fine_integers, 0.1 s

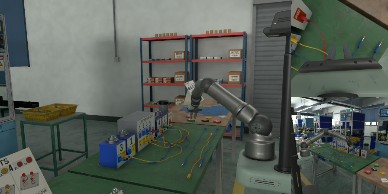R 523 -555 108, 21 -37 -91, -83 -55 3, 23. Base. Camera 52 1442 587, 40 -91 -15, -92 -40 -3
52272,-55547,10837,25285,-13428,5409,2349,0,0,0

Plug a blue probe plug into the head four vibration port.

49321,-57596,10539,23986,-15275,5107,2349,1,-6,2
